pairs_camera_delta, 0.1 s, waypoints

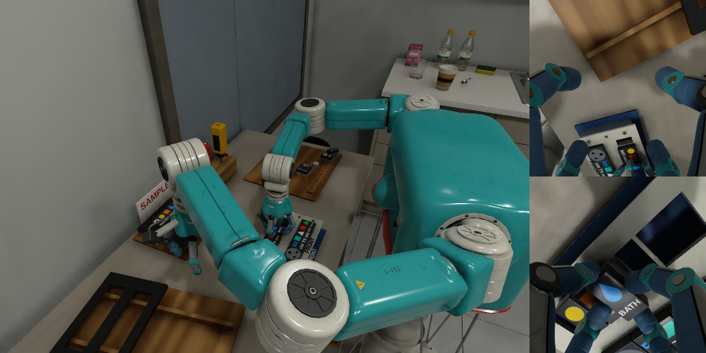R 32 150 953, 0 80 60, 91 25 -33, 40, tips 0 -26 123, 16 0 120, 0 27 123, -16 0 120. L -130 150 664, 1 81 59, -100 3 -3, 76, tips 0 45 123, 44 0 123, 0 -45 123, -44 0 123. Base. Camera 757, 0 -81 -59

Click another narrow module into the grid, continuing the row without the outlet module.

R: position x=+0 y=+2 z=+1 rotation rx=+0.0 ry=+0.0 rz=-0.1 grip=+5 thumb thumb_x=+0 thumb_y=-3 thumb_z=+0 index index_x=+7 index_y=+0 index_z=+2 middle middle_x=+0 middle_y=+3 middle_z=+0 ring ring_x=-7 ring_y=+0 ring_z=+2 | L: position x=+0 y=+0 z=+0 rotation rx=+0.0 ry=-0.5 rz=-0.1 grip=+1 thumb thumb_x=+0 thumb_y=-1 thumb_z=+0 index index_x=+0 index_y=+0 index_z=+0 middle middle_x=+0 middle_y=+0 middle_z=+0 ring ring_x=+0 ring_y=+0 ring_z=+0 | base forward=+0 left=+0 turn_left=+0.0
